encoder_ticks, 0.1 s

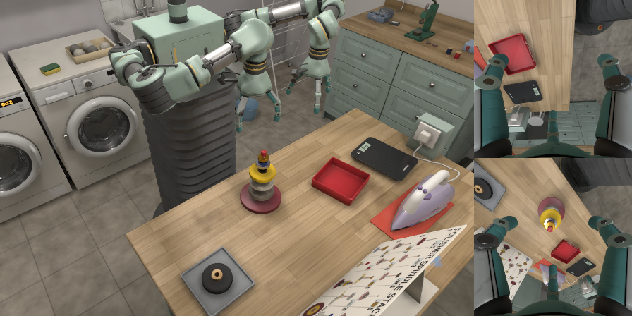R joints 102 14 -75 93 -128 137 104, 460 -18 355, 0 0 -100, -29 96 0, 122, tips 0 -69 147, 60 34 147, -60 34 147. L joints 118 53 -105 114 -107 109 -129, 433 266 299, 0 0 -100, -89 -45 0, 142, tips 0 82 147, 71 -41 147, -71 -41 147. Torso joints 475. Base. Camera 1085 -547 941, -59 44 -68, 60 80 0
3212,2207,1197,3107,587,3602,3231,122,0,-69,147,60,34,147,-60,34,147,3390,2647,851,3346,828,3288,578,142,0,82,147,71,-41,147,-71,-41,147,475,0,0,2048

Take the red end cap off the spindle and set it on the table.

3149,2181,1186,3068,543,3563,3221,106,0,-63,147,51,29,147,-51,29,147,3389,2647,851,3346,828,3288,578,142,0,82,147,71,-41,147,-71,-41,147,476,0,0,2048
